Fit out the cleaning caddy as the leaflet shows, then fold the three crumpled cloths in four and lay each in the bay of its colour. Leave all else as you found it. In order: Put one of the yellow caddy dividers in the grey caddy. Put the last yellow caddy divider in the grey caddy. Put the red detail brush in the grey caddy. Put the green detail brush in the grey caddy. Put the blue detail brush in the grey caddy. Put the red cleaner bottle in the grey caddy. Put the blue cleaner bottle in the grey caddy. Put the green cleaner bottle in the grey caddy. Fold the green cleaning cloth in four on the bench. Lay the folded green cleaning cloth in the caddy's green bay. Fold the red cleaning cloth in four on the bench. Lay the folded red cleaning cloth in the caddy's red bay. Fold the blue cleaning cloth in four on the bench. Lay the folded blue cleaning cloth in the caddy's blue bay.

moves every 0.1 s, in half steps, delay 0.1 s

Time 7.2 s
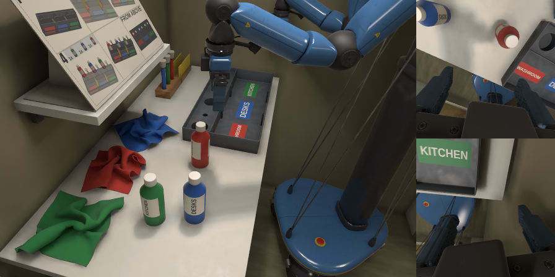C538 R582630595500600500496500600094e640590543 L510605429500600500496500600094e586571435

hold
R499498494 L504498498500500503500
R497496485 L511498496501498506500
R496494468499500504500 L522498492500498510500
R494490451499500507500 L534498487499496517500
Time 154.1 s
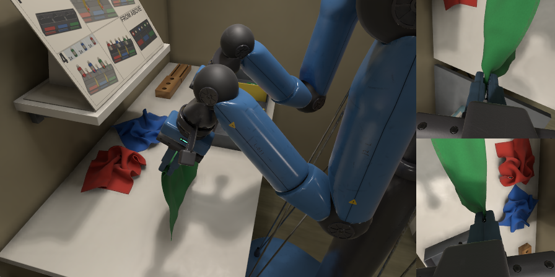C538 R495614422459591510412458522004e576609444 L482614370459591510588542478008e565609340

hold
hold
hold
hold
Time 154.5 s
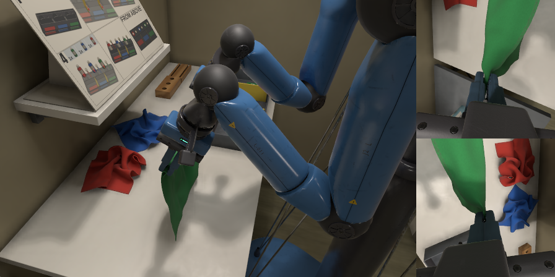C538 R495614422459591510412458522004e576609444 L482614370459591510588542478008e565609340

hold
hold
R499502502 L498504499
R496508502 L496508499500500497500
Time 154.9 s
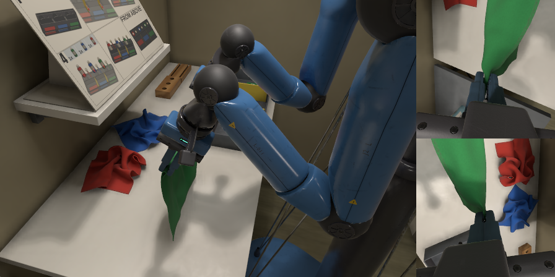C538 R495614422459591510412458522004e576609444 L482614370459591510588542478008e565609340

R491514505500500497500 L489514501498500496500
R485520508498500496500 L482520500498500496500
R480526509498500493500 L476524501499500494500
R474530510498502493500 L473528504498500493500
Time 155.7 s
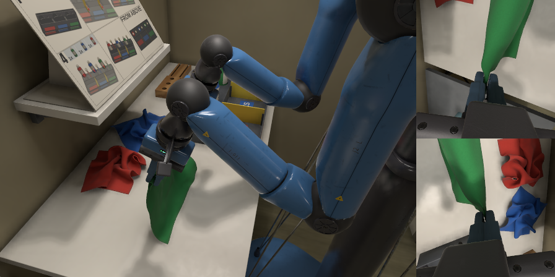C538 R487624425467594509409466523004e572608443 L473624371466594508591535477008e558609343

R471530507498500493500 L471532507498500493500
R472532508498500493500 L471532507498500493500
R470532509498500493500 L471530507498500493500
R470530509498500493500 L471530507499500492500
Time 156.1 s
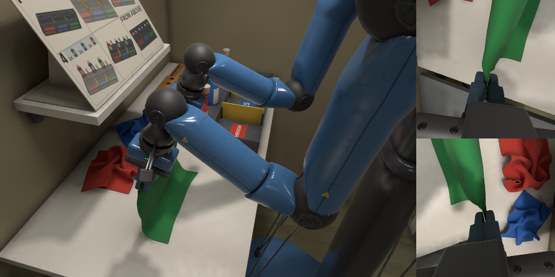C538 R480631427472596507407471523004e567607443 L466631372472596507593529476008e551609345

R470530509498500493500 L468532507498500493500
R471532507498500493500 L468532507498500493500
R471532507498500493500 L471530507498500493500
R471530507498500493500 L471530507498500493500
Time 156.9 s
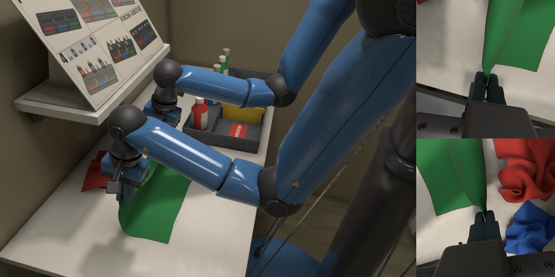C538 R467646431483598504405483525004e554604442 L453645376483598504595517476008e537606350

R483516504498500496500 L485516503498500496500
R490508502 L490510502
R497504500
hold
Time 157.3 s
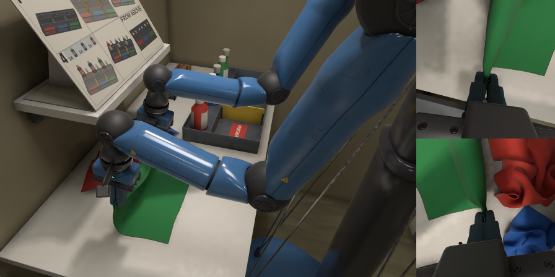C538 R463650432486599503404486525004e549602442 L449650377486599503596514475008e532605351

R503498500501500498500
hold
hold
R503502500 L503502500
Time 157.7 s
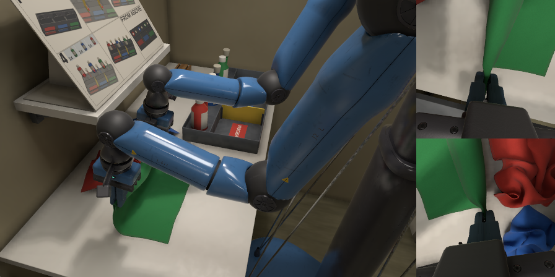C538 R463649432487599504404486524004e549602442 L449649377486599503596514475008e532605351

R506504499 L507504498
R514508499 L513508497
R521512497 L519510495
R525516498 L525514495
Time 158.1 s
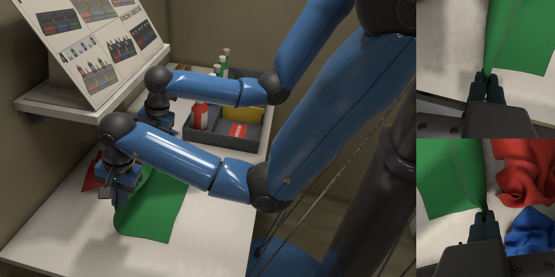C538 R464651431487599504404486524004e550603442 L450651376486599503596514475008e534605351

R528516497 L527516496
R527518496498500499500 L527520496
R525522495 L525522495501500498500
R524524496 L525524495500500497500
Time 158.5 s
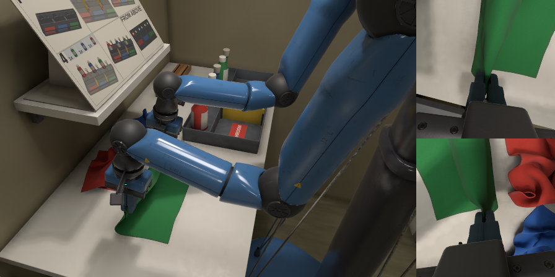C538 R470654431487599503404486524004e556605443 L456654375486599503596514475008e539607349

R524524496 L522524495
R524524496500500497500 L522524495
R521524497 L522524495
R519524495500500497500 L521524497500500497500
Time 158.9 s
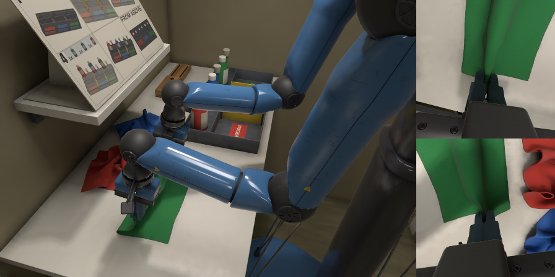C538 R475660430488599503404487524004e561606443 L461660374487599503596513475008e544608348

R519524495 L518522497
R515524497500500497500 L515522497500500497500
R514522499 L514524496
R513522497500500497500 L511522496500500497500
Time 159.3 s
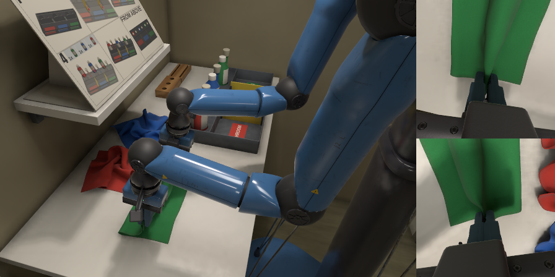C538 R479665429489599503404489524004e564607443 L465665373489599503596511475008e547608347

R513522497498500496500 L511522496
R513520497 L510520498498500499500
R510516498 L510516498
R507510498 L507510498498500499500
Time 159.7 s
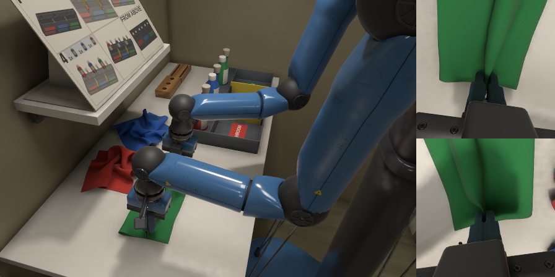C538 R482670428491600502403491524004e565607444 L467670373491600502596510475008e549609346

R503506500 L506506499
hold
L500502500
R500500500
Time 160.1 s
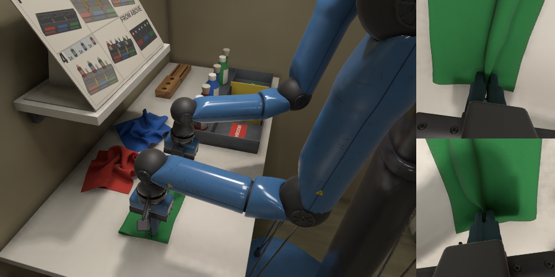C538 R482672428491600502403491524004e566607444 L469672373491600502597509475008e549609346

hold
R501500498500500497500
R503500500 L503500500501500498500
R504500501500500497500 L504500498500500497500
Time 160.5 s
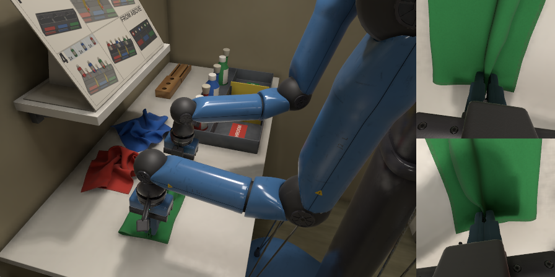C538 R482672428492600502403492524004e565607444 L468672373491600502597509475008e549609346

R506500499500500497500 L507500498498500496500
R507502498498500496500 L507500498498500496500
R507502498498500496500 L507500498500500497500
R506500499 L504500498500500497500
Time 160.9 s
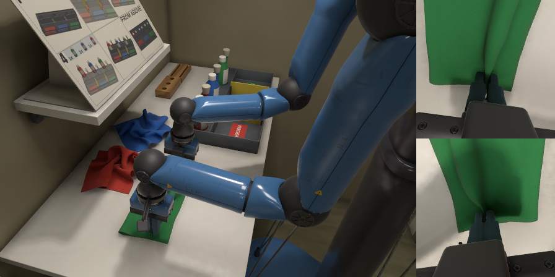C538 R484672428494600501403494524004e565607444 L470672372494600501597506475008e549609346

hold
hold
hold
R502500501501500498510 L500500500500500500510
R503500500501500498520 L503500500500500500516
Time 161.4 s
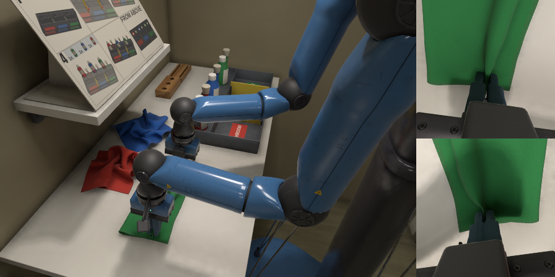C538 R484672428495600501403495524004e565607444 L470672372495600501597505475008e549609346

R506500499 L506498499
R508500499500500500530 L507498498500500500526
R510498498 L510498498
R511498496500500500517 L513498497500500500513
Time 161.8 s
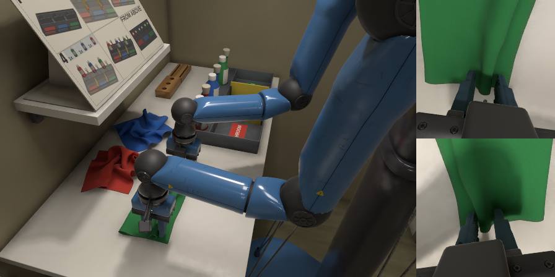C538 R486672428495600502403495524033e566607444 L471672372495600501597505475034e550609346

R511498496 L513498497
R511498496498500499503 L510498498500500500503
R510494498 L510494498
R506490499500500500503 L507490498500500500503
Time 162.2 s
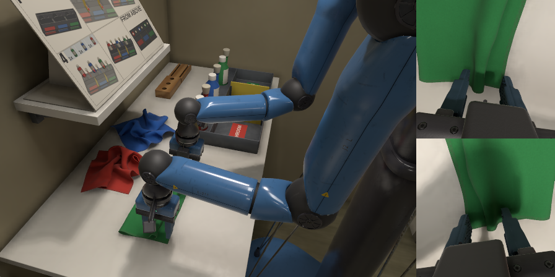C538 R488672427496600501403496525047e568608444 L474671371495600501597505475047e552609345

R504484498 L504484498
R504482498 L503482500
R503484500 L503484500
R502488501 L503488500
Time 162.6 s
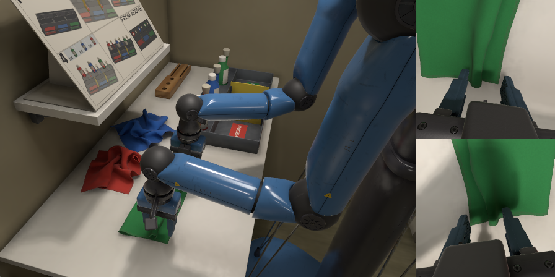C538 R489668427495600501403495524050e569608444 L475668371495600501597505475050e553609345

hold
R500498500
hold
hold
R497504500 L494504501
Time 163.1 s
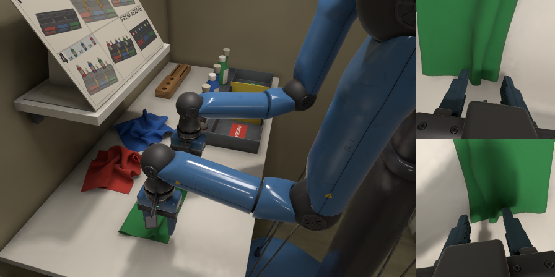C538 R489667427496600501403495525050e569608444 L475667371495600501597505475050e554609345

R490510502498500499500 L492508501500500497500
R486514504498500496500 L486514501499500494500
R483518504499500494500 L482520503499500494500
R483518504499500494500 L482520503498500496500
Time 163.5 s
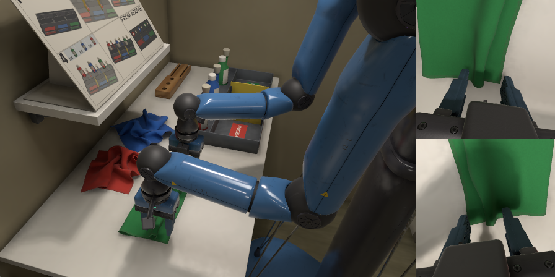C538 R487669427497600501403497524050e567607444 L473669371497600501597503475050e551609346

R486516504498500496497 L486516501498500496497
R492512504 L493512502
R496510502500500500493 L497508500
R497504500 L497504500500500500493
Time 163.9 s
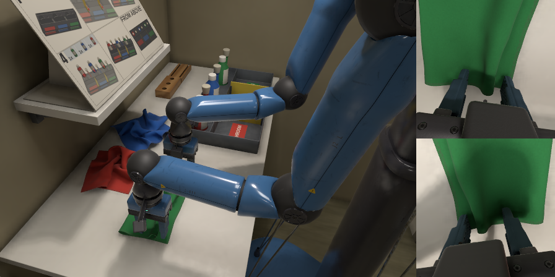C538 R484673428500600500403500524049e562606444 L470673372500600500597500475050e546608347

R494502501500500500495 L493502502500500500488
R490502502 L490502502
R489500504500500500496 L490500502500500500496
R490500502 L490500502
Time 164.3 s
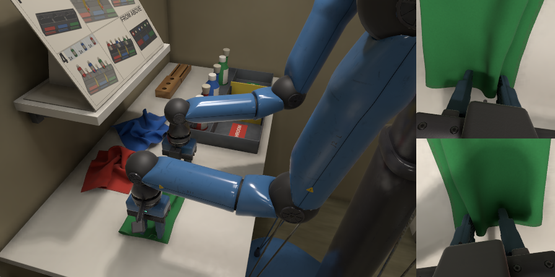C538 R483674428500600500403500524038e561606443 L469674372500600500597500475038e544608348

R490500502500500500496 L490500502500500500495
R490498502 L490498502
R490498502500500500495 L490498502500500500496
R490500502 L490500502
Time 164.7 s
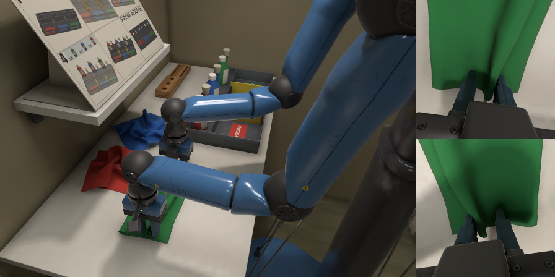C538 R481674429500600500403500524030e558605443 L466674372500600500597500475029e542608348

R490500502 L490500502
R493498502 L493498502
R494498501 L494498501
R497500500 L497500500
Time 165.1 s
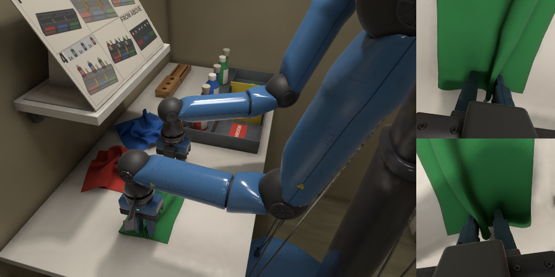C538 R479674429500600500403500524025e557605443 L464674373501600500597499475025e540607349

hold
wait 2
R500498500500500500505 L499498502500500500505
R499496502500500500509 L499496502500500500509
R496494502 L497494500
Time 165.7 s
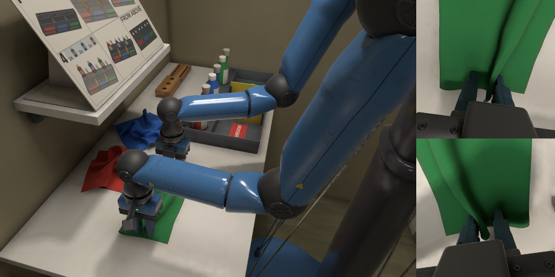C538 R478674429500600500403500524025e556605443 L464674373500600500597499475025e539607349

R496494502500500500507 L496492502500500500506
R496492502 L494492501
R494492501 L494494501
R492494501 L492496501
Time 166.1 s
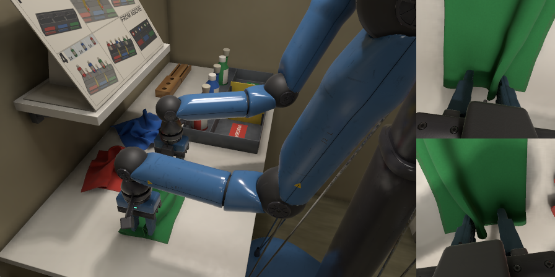C538 R477672430501600500403501524036e555604443 L463672373500600500597499475036e539607349

R487498503 L489496504
R486498504 L486496504
R485498503 L486498504
R487498503500500503500 L487500503500500503500
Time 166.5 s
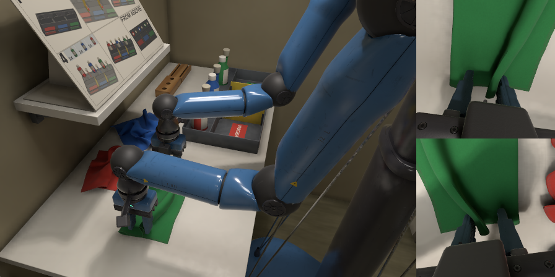C538 R475672430501600500403501524036e553604443 L461671374501600500597499475036e536606350

R490500502502500504500 L490502502501500506500
R496504502502500507500 L494504501502500507500
R497504500501500508500 L497504500502500507500
R499504502502500507500 L499504502502500507500
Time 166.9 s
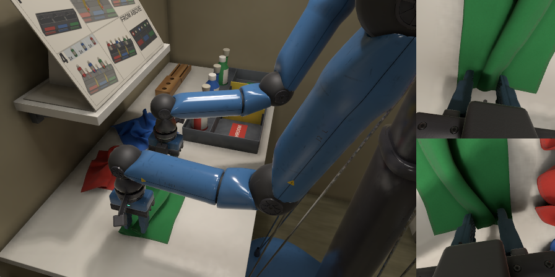C538 R473672431498600501403497524036e552603443 L458672374497600500597503475036e536606350

R499504502502500504500 L499502502502500507500
R498502499500500503500
hold
hold
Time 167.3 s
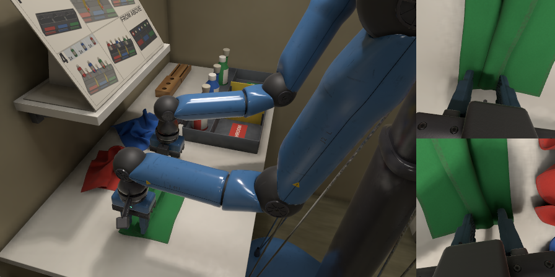C538 R472673431494600501403494524036e554604443 L458673375493600502597507475036e538607349

hold
R499496502500500503504 L500496500500500503503
R499492502501500506508 L499494502501500506507
R496488502504500508500 L497490500502500507500
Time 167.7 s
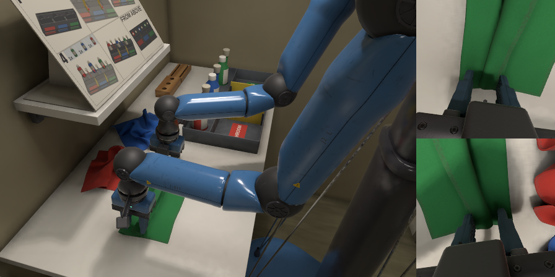C538 R472672431492600502403492524036e555604443 L458672375492600502597509475036e538607349

R494488501502500510512 L494486501502500510509
R490490502502500510500 L487488503504500511500
R485494506504500511500 L483494504504500511500
R482496506502500510500 L483498504502500510500
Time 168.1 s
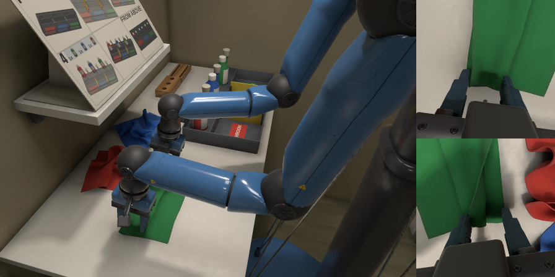C538 R470670432485599504404485524048e557605443 L456670375484599504596516476048e541607349

R485500503501500508500 L486502504501500508500
R490506502 L490506502
R497508500 L497508500
R500508500 L500506500
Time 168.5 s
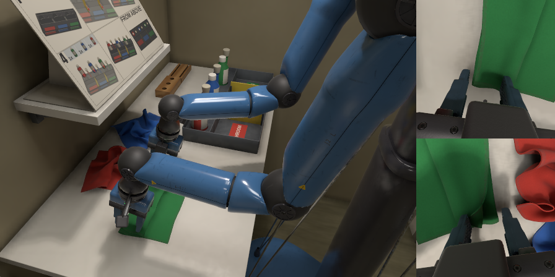C538 R467671432480598505405480524048e557605443 L453671376480598505595521476048e541607349

R503506500 L504506498
R508504499 L510504498
R513502497 L513502497
R517500496 L514500496
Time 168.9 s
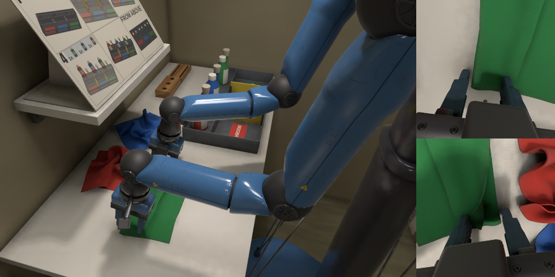C538 R468672432480598505405480524048e558605443 L454672375480598505595521476048e542607348

R517500496 L514500496
R514500496 L517500496
R514500496 L515500497
R513500497 L511500499
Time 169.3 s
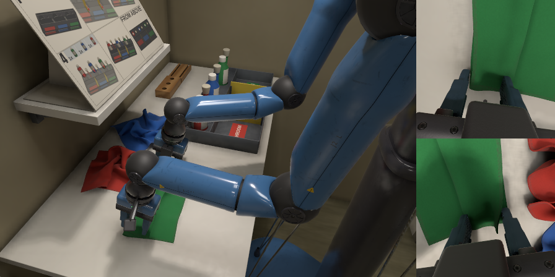C538 R472672431480598505405480524048e561606443 L458672375480598505595521476048e545608347

R510500498 L508500499
hold
L501500498
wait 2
R503494500501502498496 L503494500500498497496
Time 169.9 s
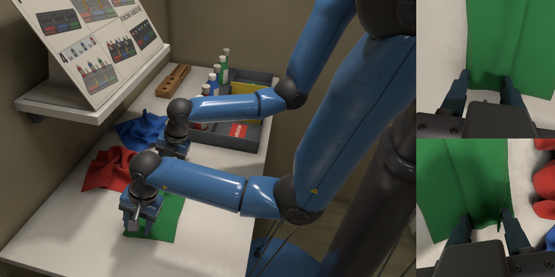C538 R473672431480598505405480524048e563607444 L459672374480598505595521476048e547608347

R507488501500504497500 L507488501499496494500
R514484499496504492500 L516482500498496493500
R524484499496506489500 L527482496498494490496
R534486500496508486496 L539488494497492485497
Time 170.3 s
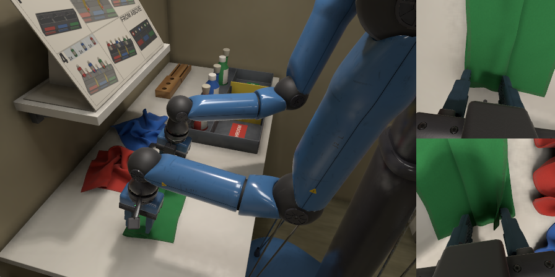C538 R475670431484599504405483526044e563607444 L461670374483598504596517478044e546608347

R545494499496508483500 L549494491497492482500
R548504498496506483500 L553504489497492485500
R545514499496506486500 L551514488497494487500
R533520498498506490500 L540520492499496489500
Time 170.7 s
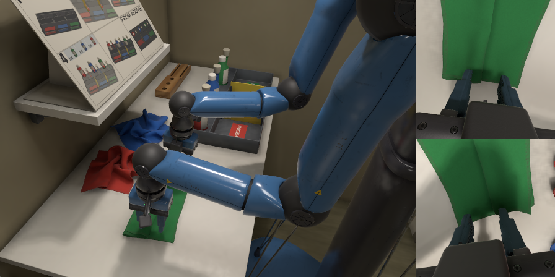C538 R484669430495600502405494532040e566607444 L471669372494600501598506483041e550609346

R521522499498504493500 L524522496499496492500
R511522499 L513522497
R503522500 L504520498
R500516500 L500516500
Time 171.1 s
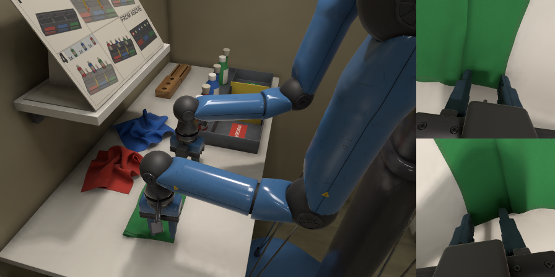C538 R489673430500600500406500535040e567608445 L477673371500600500599500486041e552609345

R500508500 L499508502
L500504500
hold
hold
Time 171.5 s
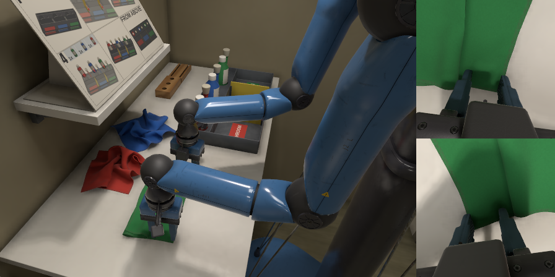C538 R489675430500600500406500534040e567607445 L477675371500600500599500486041e552609345

R500504500501500498496 L500504500498500499496
hold
hold
hold
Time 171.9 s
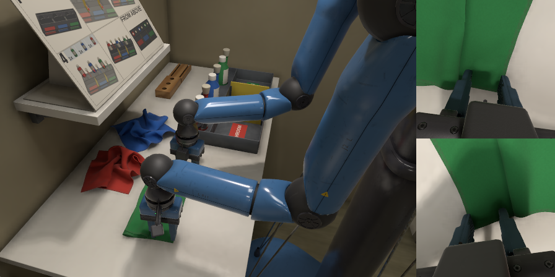C538 R489675430500600501406500535040e567607445 L477675371500600500599500486040e552609345

R500506500498500499497 L503504500500500500497
hold
hold
R502504501500500500496 L500504500501500498496
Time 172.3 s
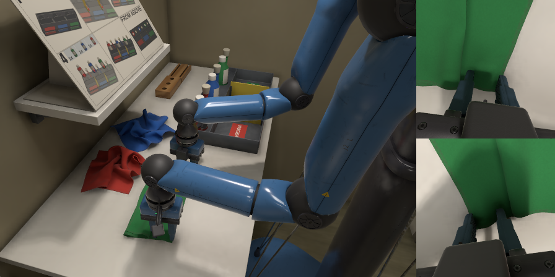C538 R489675430500600500406500535033e567607445 L477675371499600500599501486034e552609345

hold
L500504500498500499497
L501504498498500499490
hold
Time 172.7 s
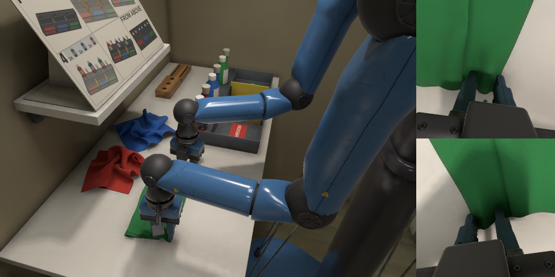C538 R489675430500600500406500535029e567607445 L477675371500600500599500486022e552609345

R502504501501500498496 L501504498500500500504
hold
R501506498500500500497
hold
